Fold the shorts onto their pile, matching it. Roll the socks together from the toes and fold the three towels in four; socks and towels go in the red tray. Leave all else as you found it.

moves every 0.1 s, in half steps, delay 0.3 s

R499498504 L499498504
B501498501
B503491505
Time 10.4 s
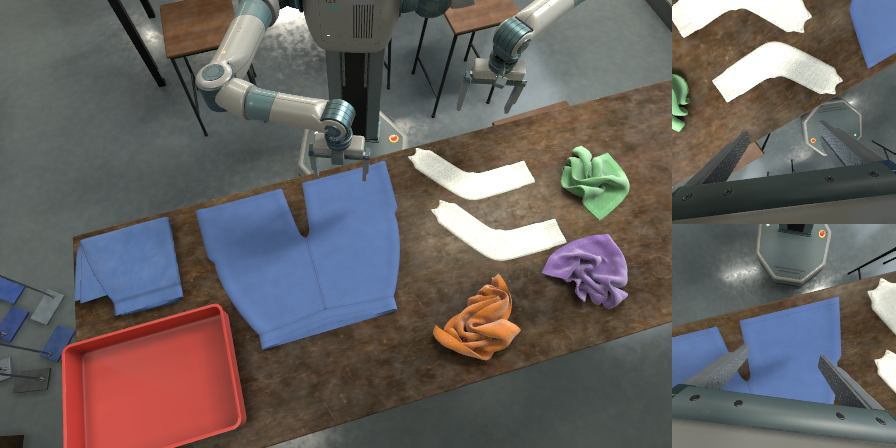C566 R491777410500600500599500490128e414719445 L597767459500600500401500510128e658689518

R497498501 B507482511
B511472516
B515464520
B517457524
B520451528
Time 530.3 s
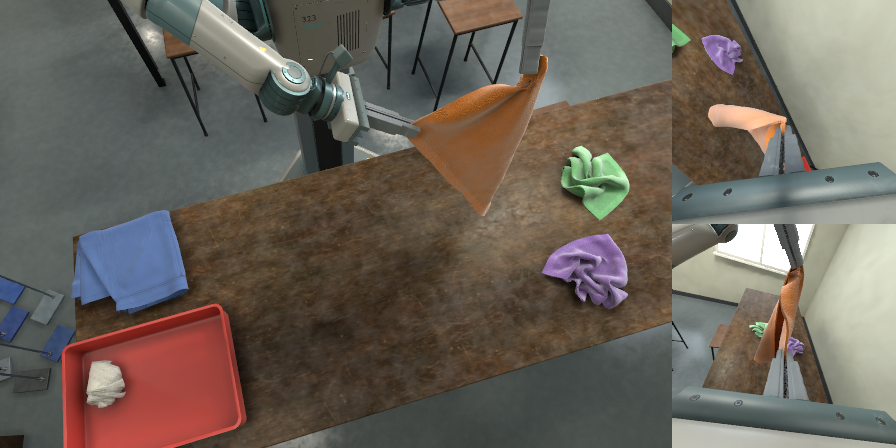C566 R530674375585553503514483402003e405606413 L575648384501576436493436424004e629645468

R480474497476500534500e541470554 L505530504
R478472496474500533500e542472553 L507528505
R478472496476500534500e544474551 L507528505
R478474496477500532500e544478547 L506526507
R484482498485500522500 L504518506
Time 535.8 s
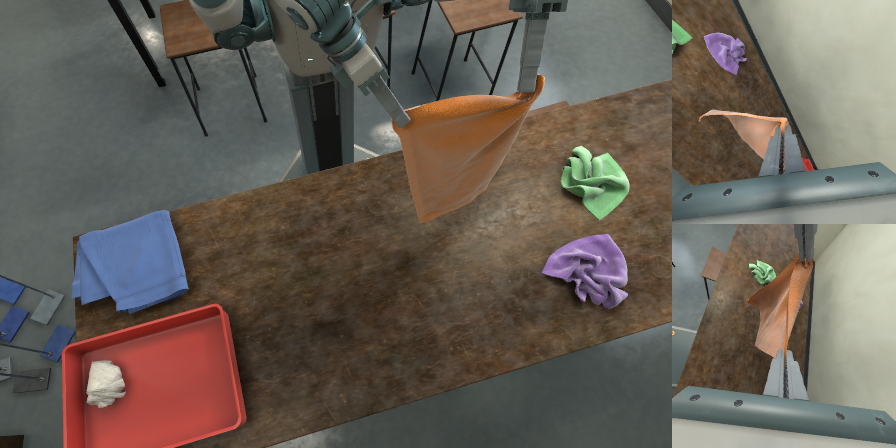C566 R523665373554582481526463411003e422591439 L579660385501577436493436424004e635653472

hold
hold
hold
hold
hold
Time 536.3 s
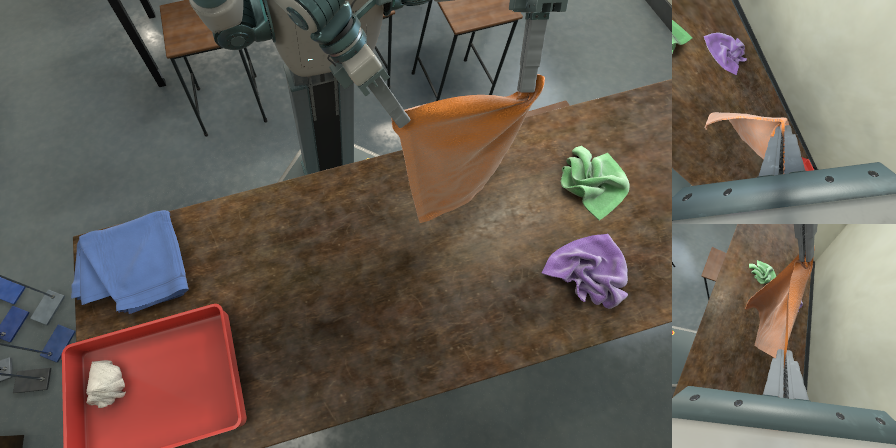C566 R523665373554582481526463411003e422591439 L579660385501577436493436424004e635653472

hold
hold
hold
L495498502500500500510
L495498502500500500507
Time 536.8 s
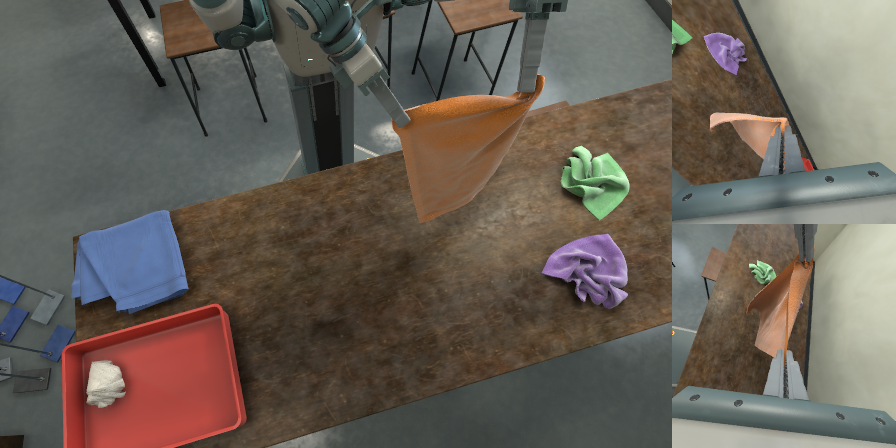C566 R523665373554582481526463411003e422591439 L579660385501577436493436424004e635653472

hold
hold
L496498500501500498509
hold
L495500502
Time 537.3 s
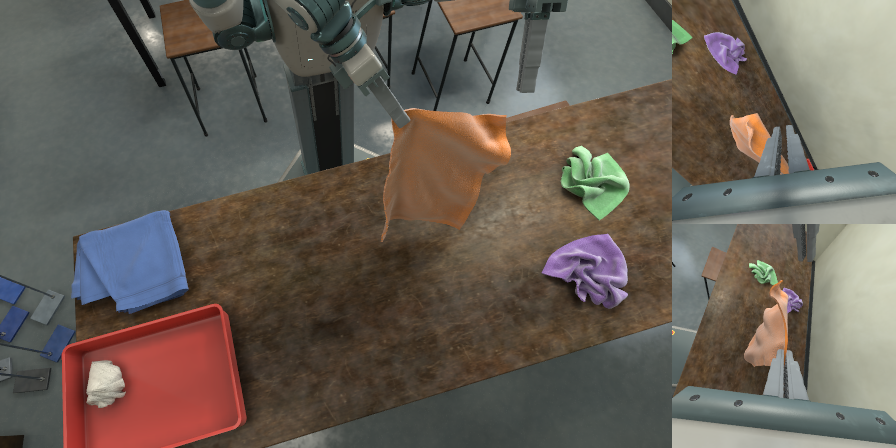C566 R523665373554582481526463411003e422591439 L579660385501577436493436424011e634653472

hold
L495500502500500500510
hold
R497498501500504500500 L499498504499500502505
R497498501502516501500e512496507 L509498510500500506500
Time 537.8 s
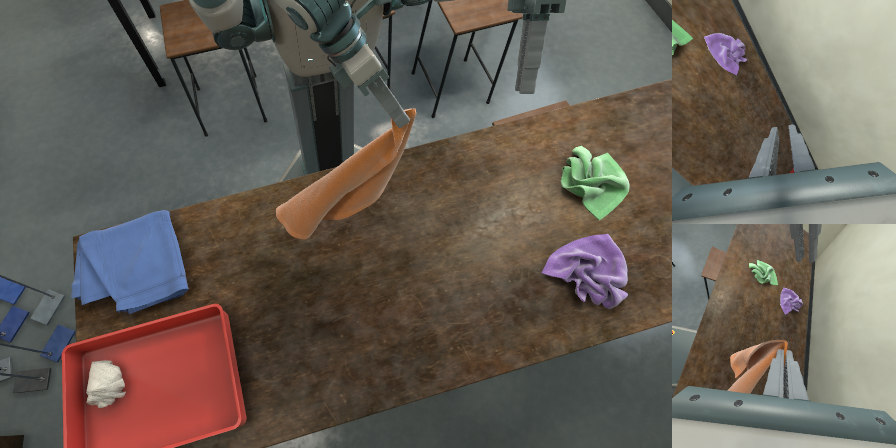C566 R523665373554582481526463411003e422591439 L578660384501577436492436423030e634653471

R497498503506526502500 L520498516500500511504
R499496504506532502500e524492520 L526496521499500515500
R499496504507534503500e527494519 L530496522499498515504
R497498503507534503500e526496516 L529496520499498515500
R496498500508534501500e530496518 L526498516499500515503
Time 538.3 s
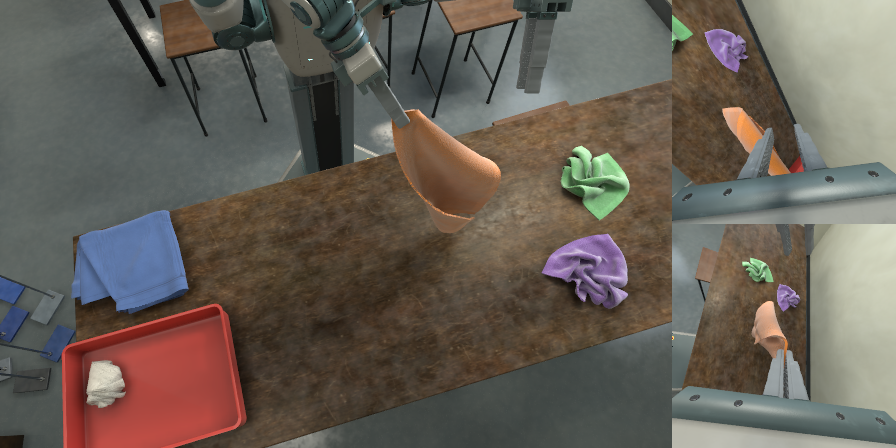C566 R523665373551583478517465408003e423590441 L580660386498577436495436423039e636654474

R494498500506534500500e531496519 L525496518499500515500
R496498500506534500500e533496519 L525496518499500513505
R494498504507534503500e534498517 L526496521499500513500
R496498505508536501500e531500510 L527504519501500515500
R497498503508536497500e520500503 L521522517500500517500
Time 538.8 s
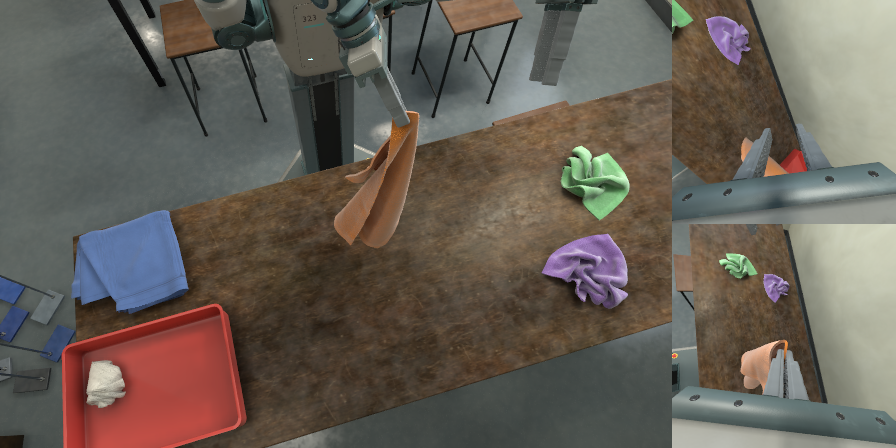C566 R523665373543585470492471405003e429589446 L588660390489575435503435424051e640660482

R500498500508536490500e511500500 L516540513501502520500
R500498500509536487500e506500496 L511552511501502520500
R500498500509536487500e506502496 L511554511501504520500
R499498502509536487500e506502496 L511554511499502519500
R499498502509536487500e508502497 L512554513499502519500
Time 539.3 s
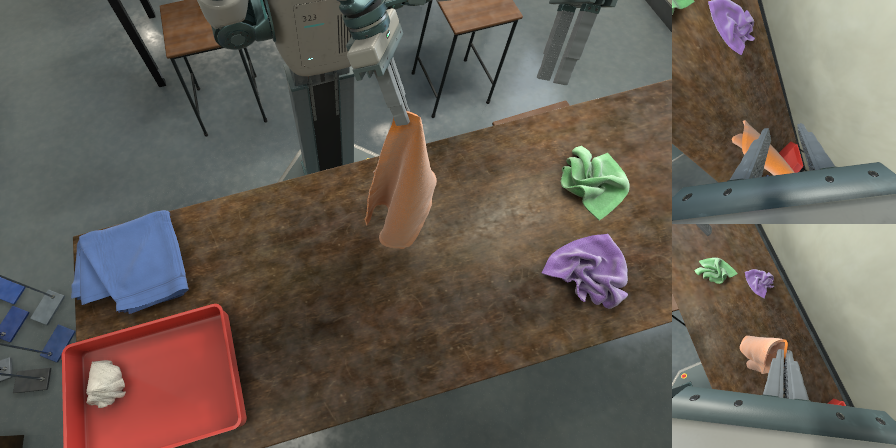C566 R524665373536586465466477409003e434588449 L594665393479573435511436424051e644667490

R499496502509538487500e509500499 L514552514501502520500
R499496502509538487500e511500498 L514552514500504522503
R500498500509536487500e511502498 L513552511500504522500
R500498500509536487500e513502499 L513552509501504520500
R499498502509536487500e513502499 L513552511501502520500
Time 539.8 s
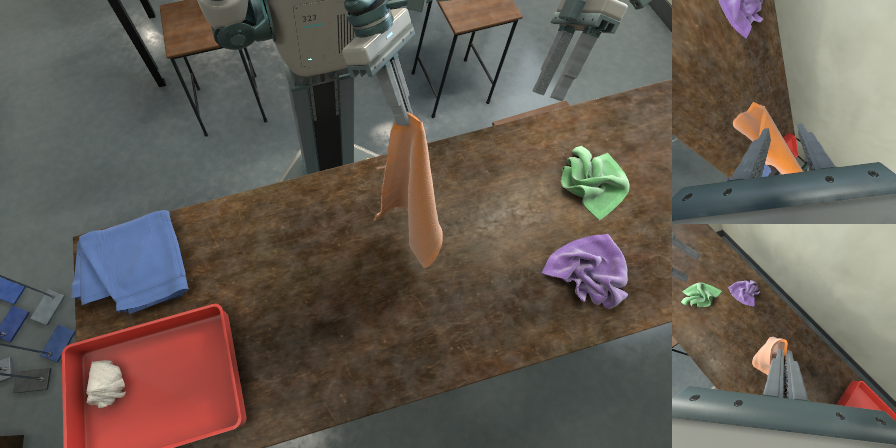C566 R524665373535586462442488420003e434588449 L597676395468570436519438424051e647678501

R499498502509538487500e515502501 L513552511501502520500
R499498502509536487500e515502499 L513552511499502519500
R499498502509536487500e517502500 L513552511499504519503
R499496502509536487500e515502499 L515552512501504520500
R499498502509538487500e517502500 L515552512501502520500
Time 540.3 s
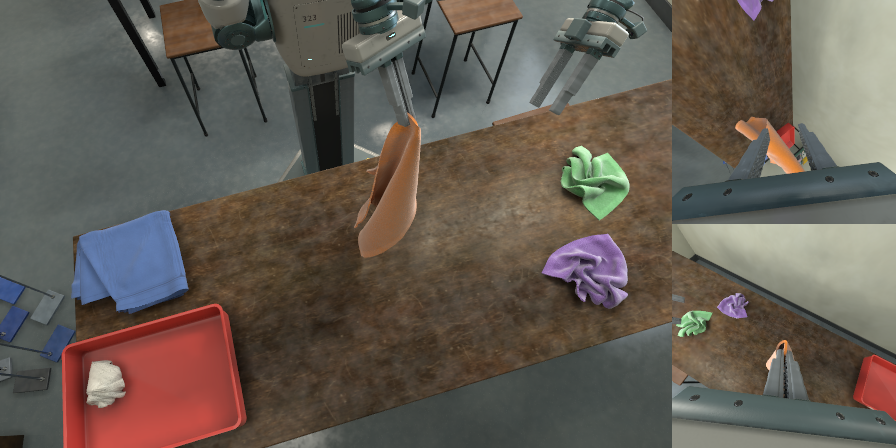C566 R525665372531586459419502442003e436588450 L601690397454563437528443423054e648685513

R499498502509538487500e519502501 L515552512501502520500
R499498502509536487500e519502501 L509552510501504520500
R497498501508534486500e513502499 L502552505505506519500
R497498501508534486500e509502499 L495554502510508519500
R497498501506532483500e505500498 L489554500512508520500
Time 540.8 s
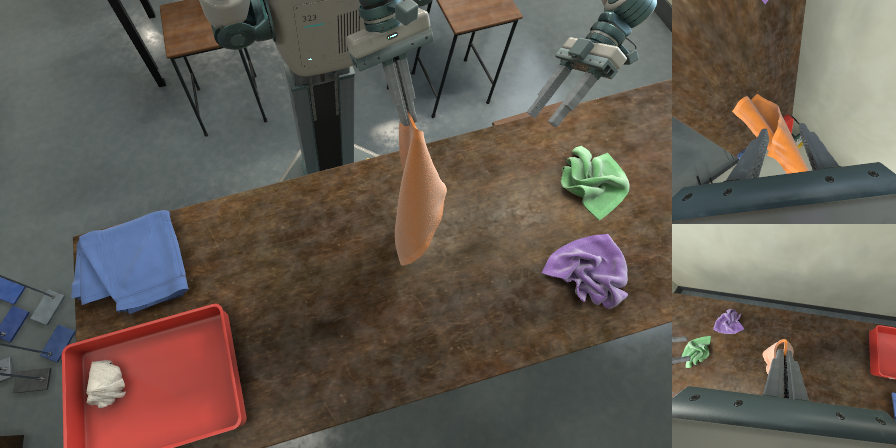C566 R526665372528586457406514468003e438589450 L605702400444555438534448422057e647690522

R497498501506532483500e505500498 L489554500514508520500
R497498503508532484500e505500498 L489552500514508518500
R497498503508532484500e507502498 L491554501512508518500
R499498504508532484500e508502497 L491552501512508518500
R499498504506532483500e508502497 L491554501512508520500
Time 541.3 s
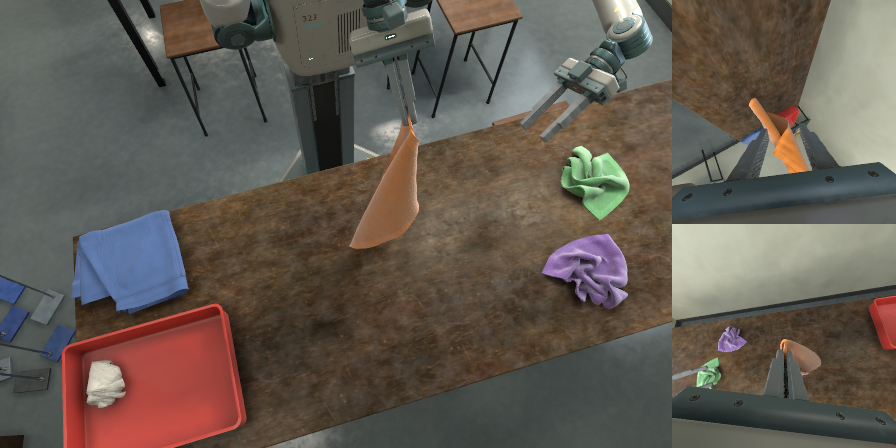C566 R526665372527585455404527493003e439588451 L604715400432550446537460416057e647692521

R499498504506532483500e510502497 L489552500512508520500
R497498503508532484500e510502497 L491552501512510520500
R497496503508534484500e510502497 L491552501512510518500
R497496501508534484500e510502497 L492552499514508518500
R497498501506532483500e511502498 L490552498514508518500
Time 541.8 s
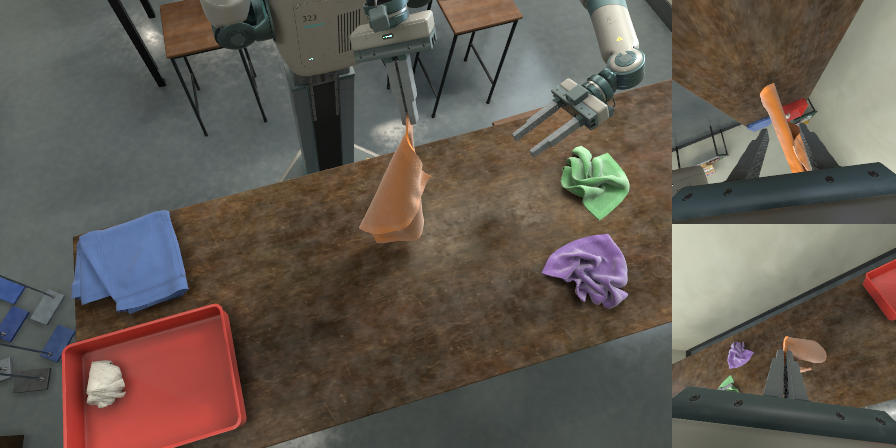C566 R527665373526585454409537517003e440589451 L603726399422544455537472411057e648695515

R497498503506532483500e511502498 L491554501512508518500
R497498503508532484500e511502498 L491552501512508520500
R499498504508532484500e512502496 L491552501512508520500
R499498504508532484500e512502496 L491552501512508520500
R499500504505528487500e510502495 L492544499511508515500
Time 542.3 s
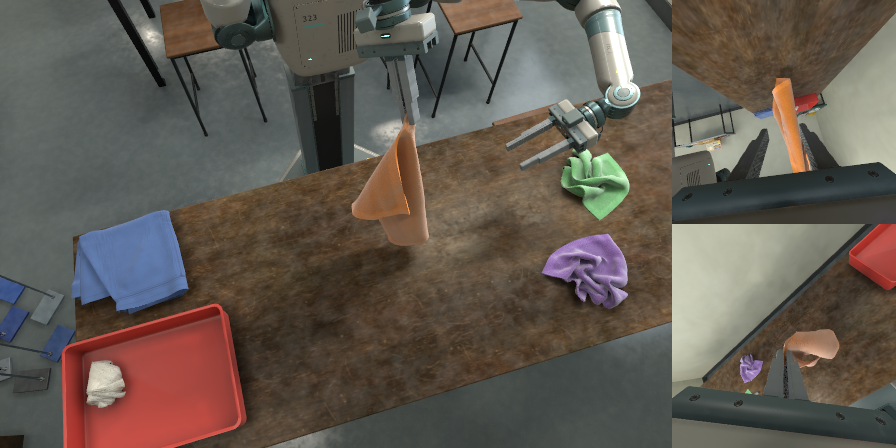C566 R527665373525584452423547543003e441589452 L602740399413535465533489406057e648700506

R497498503504518491500 L496526500507506509500
R495498502501508496500
hold
hold
hold
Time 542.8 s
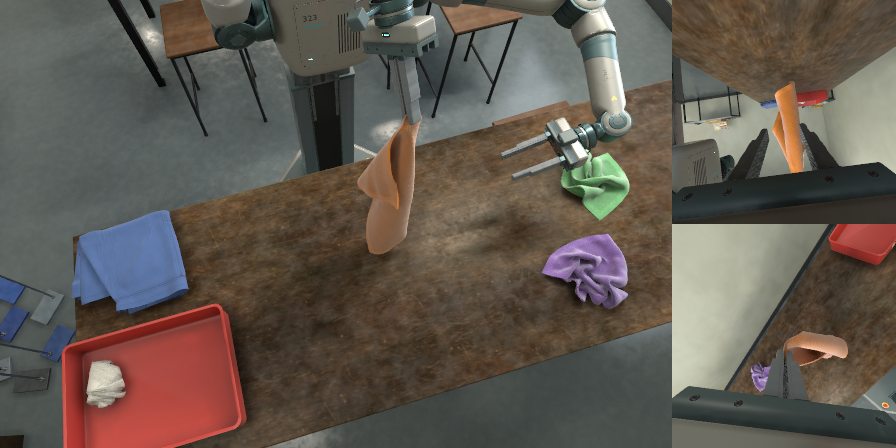C566 R528665373523584452438551560003e442589452 L601750399407526473528500404057e647706497

hold
hold
R496498499 L496498499
R494498498 L494498498
hold
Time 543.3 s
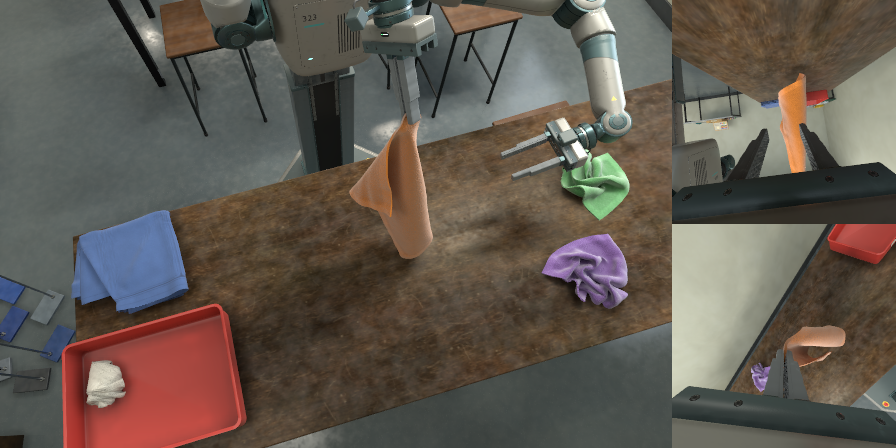C566 R527665373523584452439551560003e442589452 L601750399407526473528500404057e647707497

R496498500
hold
hold
hold
hold
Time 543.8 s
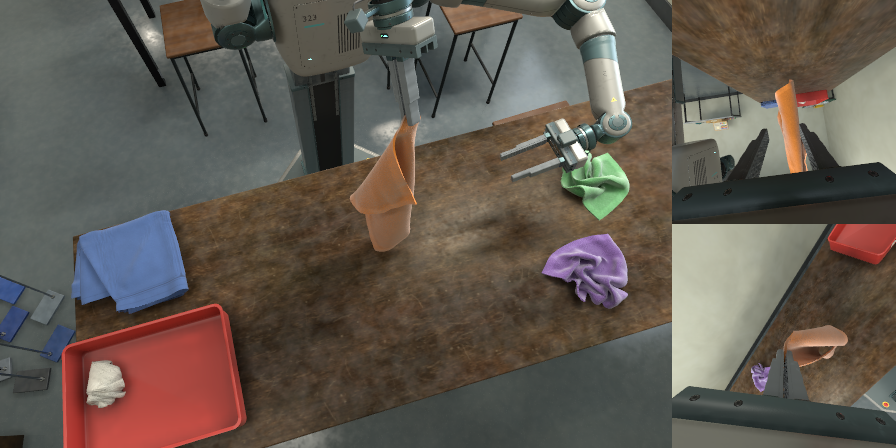C566 R527665372523584452439551560003e441589451 L600750398407526473528500404057e647707496

hold
hold
hold
hold
hold
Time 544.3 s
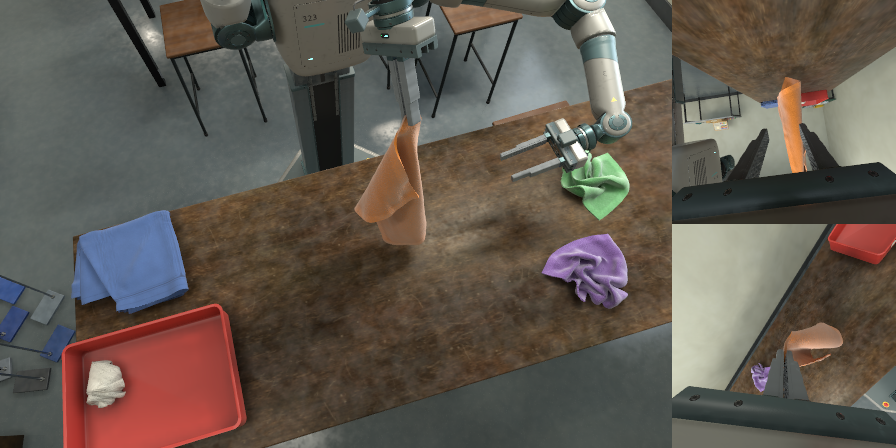C566 R527665372523584452438551560003e442589451 L600750398407526473528500404057e647707496

hold
hold
hold
hold
hold
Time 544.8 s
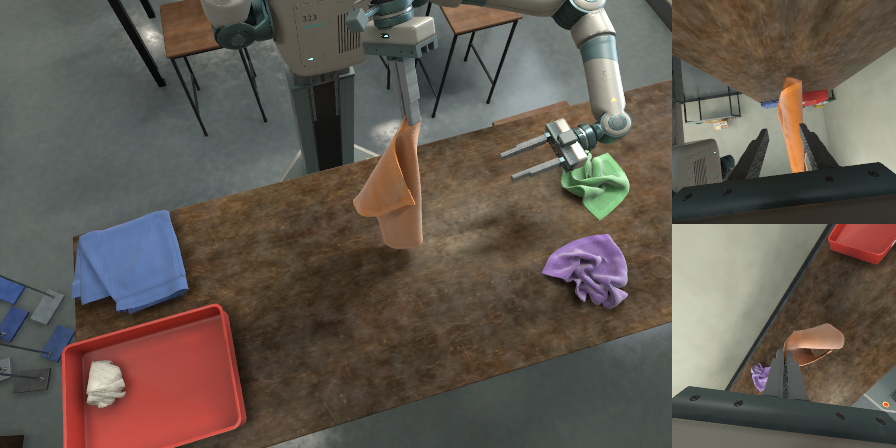C566 R527665372523584452438551560003e442589451 L600750398407526473528500404057e647707497

hold
hold
hold
hold
hold
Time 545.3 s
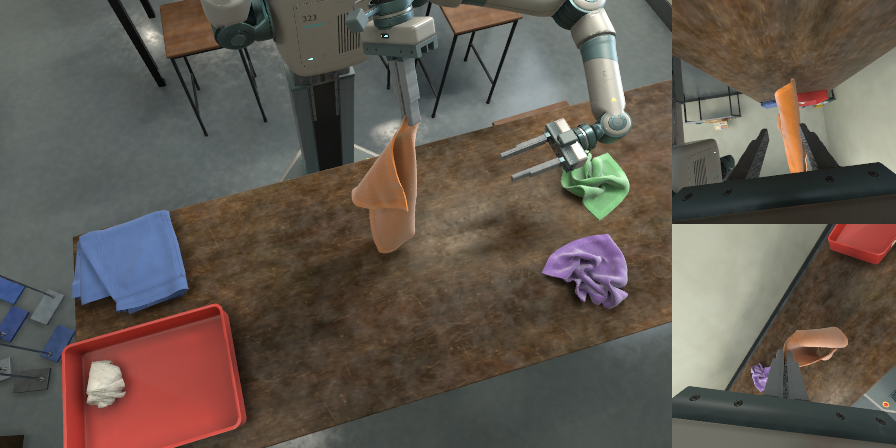C566 R527665372523584452438551560003e442589451 L600750398407526473528500404057e647707497

hold
hold
hold
hold
hold
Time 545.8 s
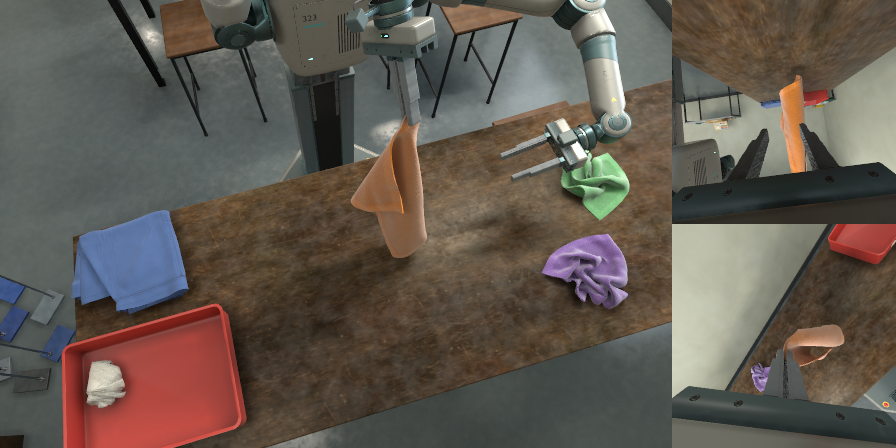C566 R527665372523584452438551560003e442589451 L600750398407526473528500404057e647707497

hold
hold
hold
hold
hold
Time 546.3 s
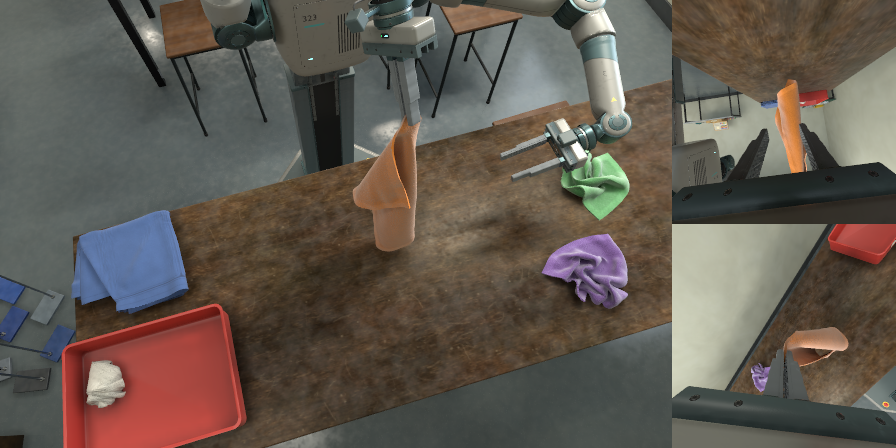C566 R527665372523584452438551560003e442589451 L600750398407526473528500404057e647707497

hold
hold
hold
hold
hold
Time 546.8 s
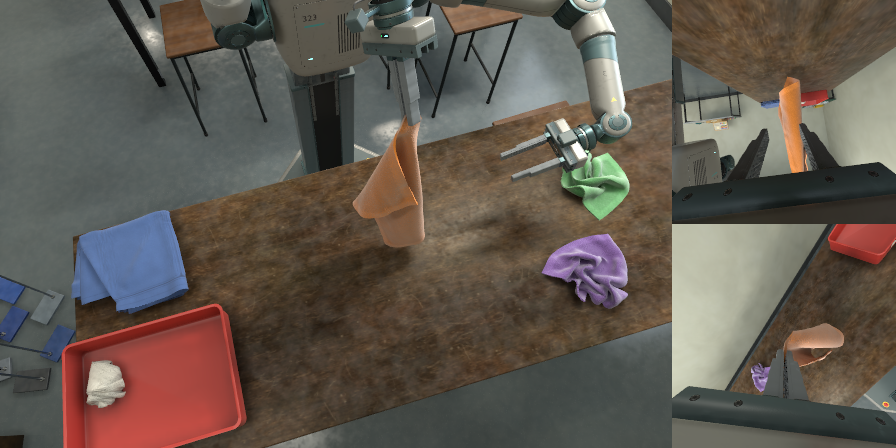C566 R527665372523584452438551560003e442589451 L600750398407526473528500404057e647707497

hold
hold
hold
hold
hold
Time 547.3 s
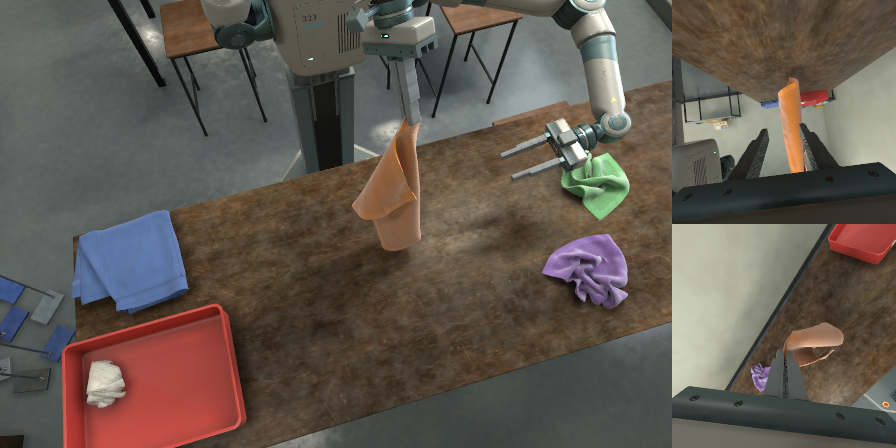C566 R527665372523584452438551560003e442589451 L600750398407526473528500404057e647707497

hold
hold
hold
hold
hold
